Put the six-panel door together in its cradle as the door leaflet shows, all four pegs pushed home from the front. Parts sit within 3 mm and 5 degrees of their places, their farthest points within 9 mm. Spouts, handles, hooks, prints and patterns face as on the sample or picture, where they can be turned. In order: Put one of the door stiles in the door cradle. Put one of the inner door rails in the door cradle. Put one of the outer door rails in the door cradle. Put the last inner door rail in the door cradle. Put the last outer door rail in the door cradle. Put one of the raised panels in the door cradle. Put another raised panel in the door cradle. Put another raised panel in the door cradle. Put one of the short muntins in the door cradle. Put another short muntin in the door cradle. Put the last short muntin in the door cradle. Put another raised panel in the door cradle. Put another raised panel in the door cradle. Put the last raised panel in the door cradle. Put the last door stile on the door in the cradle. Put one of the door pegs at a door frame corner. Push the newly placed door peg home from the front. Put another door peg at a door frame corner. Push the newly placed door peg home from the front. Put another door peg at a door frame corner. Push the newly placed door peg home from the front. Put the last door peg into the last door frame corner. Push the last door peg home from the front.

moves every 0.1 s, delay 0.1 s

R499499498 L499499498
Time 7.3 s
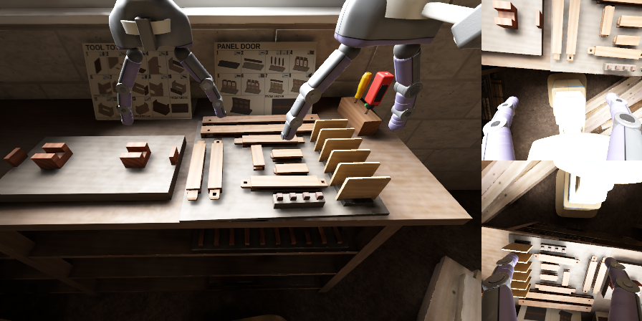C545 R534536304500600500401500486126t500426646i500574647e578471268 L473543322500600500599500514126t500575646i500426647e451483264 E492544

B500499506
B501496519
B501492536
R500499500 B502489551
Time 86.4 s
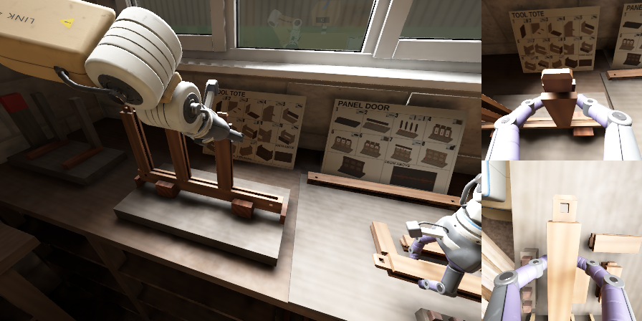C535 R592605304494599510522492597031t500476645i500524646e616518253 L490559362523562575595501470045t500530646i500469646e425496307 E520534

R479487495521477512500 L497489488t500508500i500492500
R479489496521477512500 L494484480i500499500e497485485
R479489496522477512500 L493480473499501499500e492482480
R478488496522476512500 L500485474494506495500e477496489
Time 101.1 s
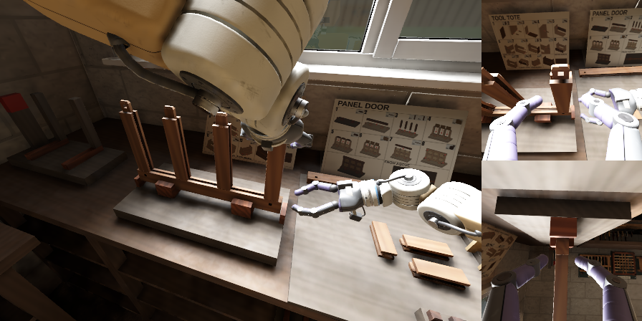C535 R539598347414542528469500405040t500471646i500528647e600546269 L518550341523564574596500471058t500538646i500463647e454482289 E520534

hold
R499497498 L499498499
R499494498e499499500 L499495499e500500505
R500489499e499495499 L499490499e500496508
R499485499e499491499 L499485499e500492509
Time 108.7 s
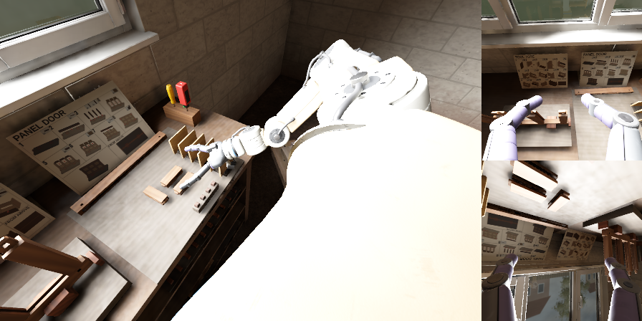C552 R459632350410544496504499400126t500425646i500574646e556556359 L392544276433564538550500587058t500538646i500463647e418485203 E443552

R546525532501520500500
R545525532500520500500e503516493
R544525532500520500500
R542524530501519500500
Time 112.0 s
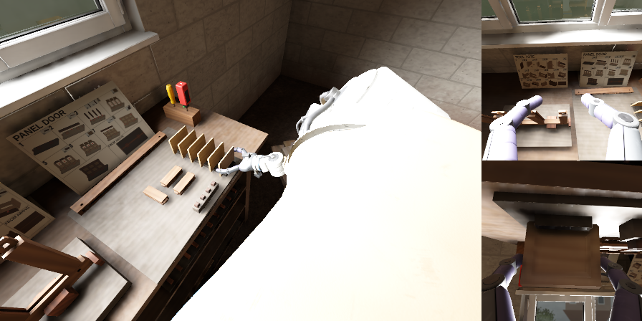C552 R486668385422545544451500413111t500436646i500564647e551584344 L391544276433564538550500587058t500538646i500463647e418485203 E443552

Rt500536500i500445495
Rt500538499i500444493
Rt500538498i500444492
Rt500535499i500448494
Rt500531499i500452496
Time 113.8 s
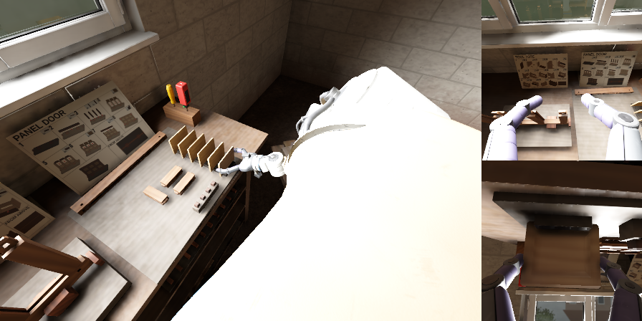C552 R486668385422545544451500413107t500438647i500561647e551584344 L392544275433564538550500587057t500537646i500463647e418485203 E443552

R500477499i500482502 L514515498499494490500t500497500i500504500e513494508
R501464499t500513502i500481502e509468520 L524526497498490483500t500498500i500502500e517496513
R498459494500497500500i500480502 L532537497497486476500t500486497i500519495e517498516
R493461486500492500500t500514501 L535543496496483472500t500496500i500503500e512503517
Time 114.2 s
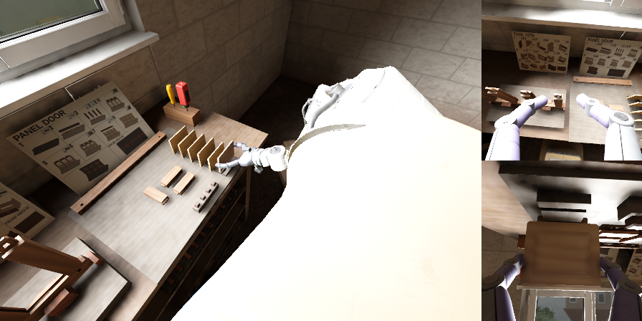C552 R486657384422545544451501413107t500438647i500561647e554575350 L400554275443577529538493592041t500529646i500472646e423483206 E443552

R485467474501485500500 L537545495496482471500t500491498i500513497e499514517
R478474462501477500500 L538547495497482470500t500505502i500493503e484525517
R473477453500472499500 L535546495497483472500i500494502
R471479449500470499500 L529541496497486476500
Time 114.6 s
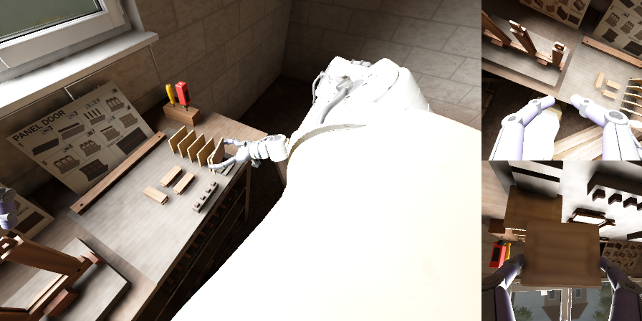C552 R478644371414546523475502403107t500438647i500561647e558562356 L416575273476596513507489599026t500523645i500480646e422488212 E443552

R470479448501469499500t500512502i500481502 L521533497498490482500
R470479448501469499500 L510523498
R469478447500468499500 L504513498500499497500
R469479448500468498500 L502504498
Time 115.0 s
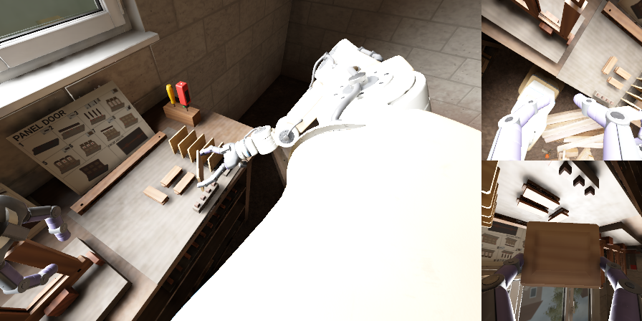C552 R466636348413547484520503402107t500438647i500561647e557555358 L425589273495600508493492599035t500526646i500475647e415500216 E443552

R468479447500468498500e466493509
R468478447500468498500e456492509
R468479448501469498500e448493506
R468479448501469498500e440491502 L500499498
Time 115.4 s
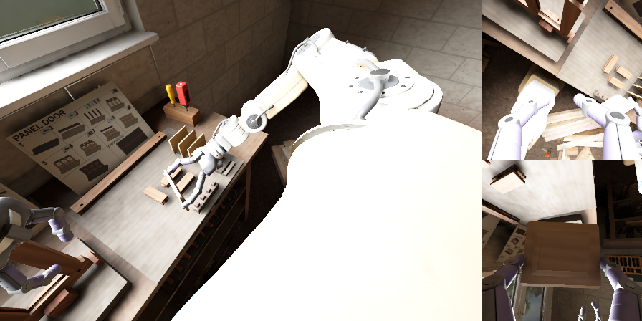C552 R452627325431549447562502422107t500438647i500561647e544552362 L425589273496600508493492599035t500526646i500475647e414501216 E443552

R467478447501469498500
R467479446501469498500
R466478446501469499500t500513501i500480502
R467478445501469499500
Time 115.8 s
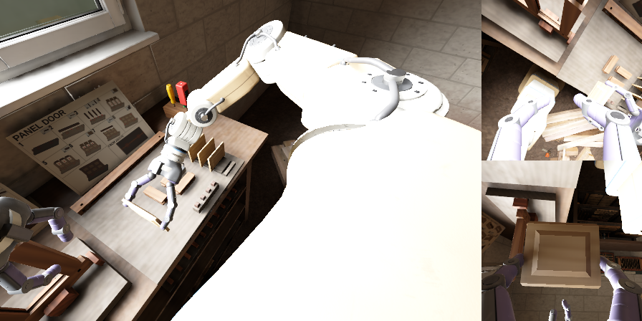C552 R439619301463551422591501458107t500438647i500561647e517548360 L425589273496600508493492599035t500526646i500475647e415501216 E443552

R469479448501471499500
R472482453501475499500
R479485463501481499500
R488489474500487499500
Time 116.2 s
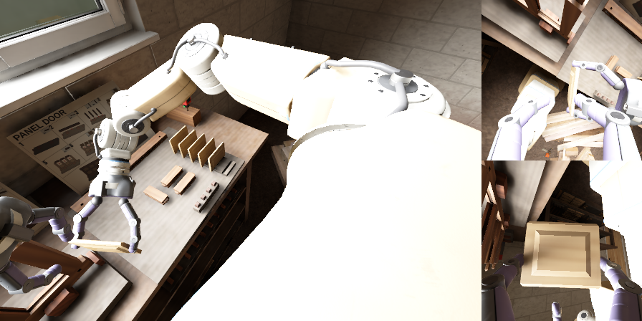C552 R427611281498552415600499498107t500438647i500561647e487544343 L425589273496600508493492599035t500526646i500475647e416501217 E443552

R494493486500493500500t500512502i500481502
R499497494
hold
hold
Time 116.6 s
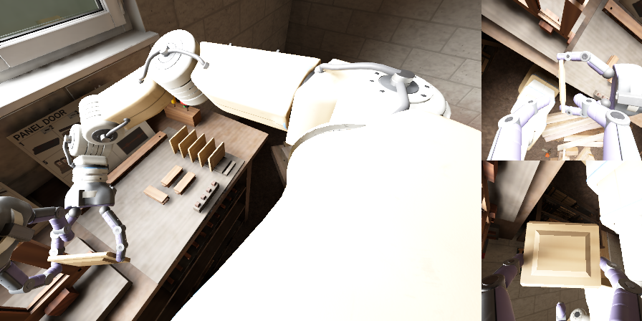C552 R425609276507553415600499507107t500438647i500561647e478543333 L425589273496600508493491599035t500526646i500475647e416501217 E443552

hold
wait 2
R502499499
L501498498
hold
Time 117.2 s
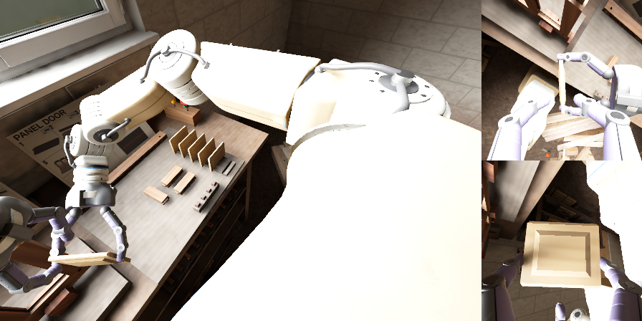C552 R425610276506552415600499507107t500438647i500561647e478543333 L425589273496600508493491599035t500526646i500475647e416501217 E443552

R501499499
hold
L500500498t500494500i500505500
L500504499
L500510500t500494500i500505500
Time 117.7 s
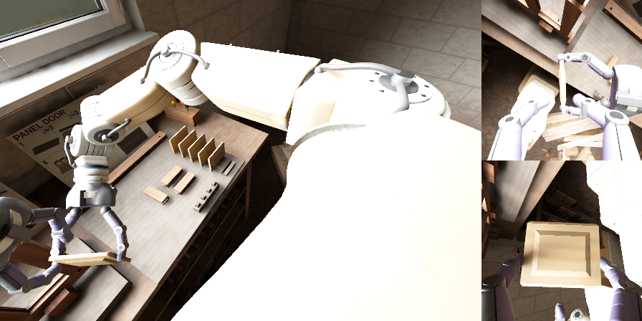C552 R425610276506552415600499507107t500438647i500561647e478543333 L425589273496600508493491599033t500525646i500475647e415501217 E443552

L500519501t500494500i500505500
L499525502500500501500t500495500i500505500
L499522501t500494500i500505500
L500514500t500494500i500505500
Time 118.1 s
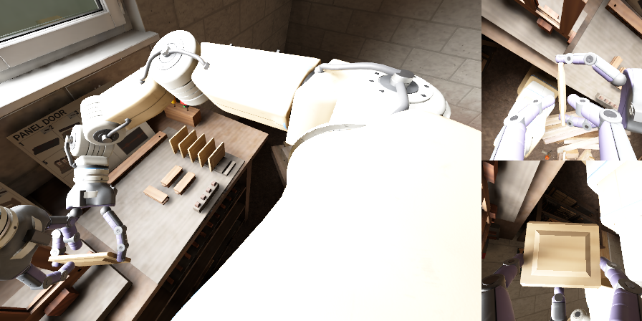C552 R425610276506552415600499507107t500438647i500561647e478543333 L424599274495600508493492599017t500516646i500483647e415506219 E443552

L501506499500500500500t500494500i500505500
Lt500494500i500505500
Lt500494500i500506500
Lt500499499i500501499
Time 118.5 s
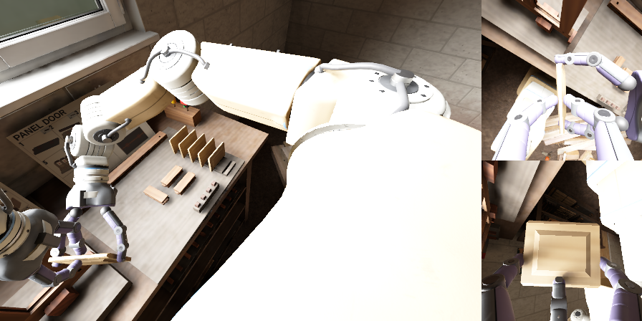C552 R425610276506552415600499507107t500438647i500561647e478543333 L424602274495600508493492599006t500510646i500487647e414508221 E443552

Lt500488494i500519491
Rt500513502i500480502 Lt500476486i500535478
Lt500468478i500544467
Lt500469479
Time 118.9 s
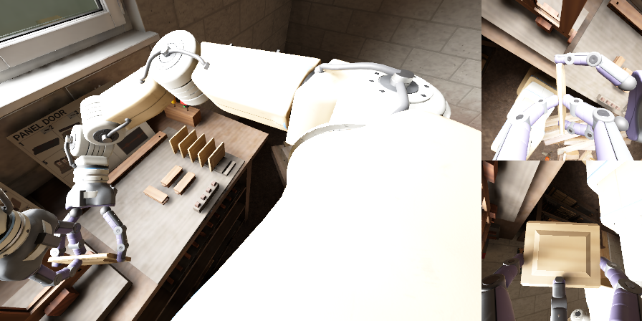C552 R425610276506552415600499507107t500438647i500561647e478543333 L424602274495600508493492599002t500508646i500490646e414508221 E443552

hold
hold
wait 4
B503498500
B509494500
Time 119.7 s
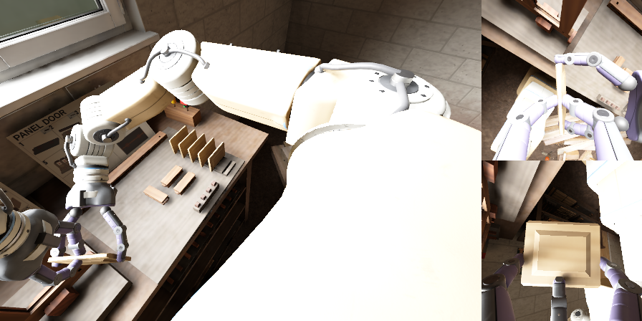C552 R425610276506552415600499507107t500438647i500561647e478543333 L424602274495600508493492599001t500507645i500490646e414508221 E443552

L500498500 B517489499
B520487499
B517489500
B509495500
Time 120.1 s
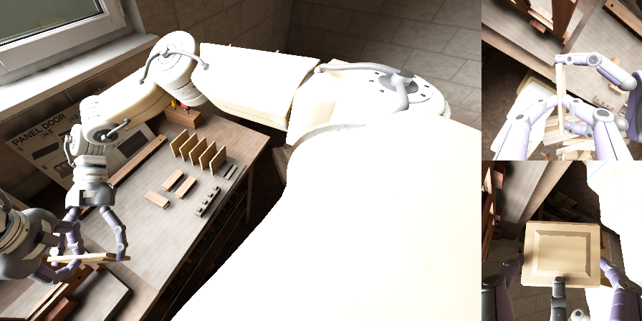C552 R424610277506553415600499507107t500438647i500561647e478543334 L424602275495600508493492599001t500507645i500490646e414509222 E443552

hold
hold
Rt500514501i500479502
hold
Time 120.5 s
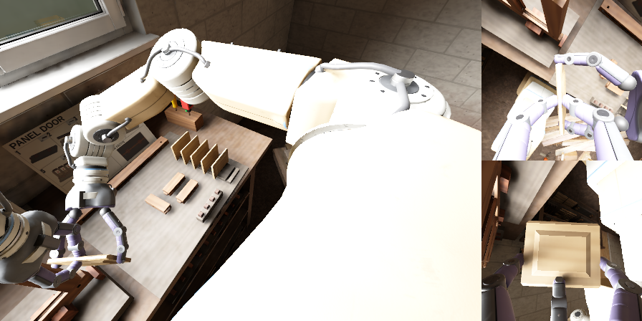C552 R425609275506553415600499507107t500438647i500561647e479542334 L425601274495600508493492599001t500507645i500489646e414508220 E443552

hold
hold
Rt500512502i500480502
hold
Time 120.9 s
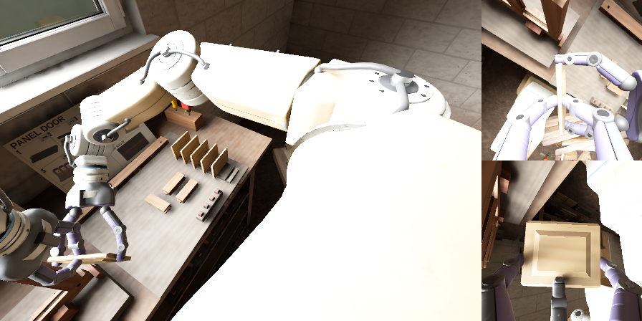C552 R425610276506552415600499507107t500438647i500561647e478543333 L424602274496600508493492599001t500507645i500490646e414509221 E443552

hold
L501499498 E501500
E515499
E541496
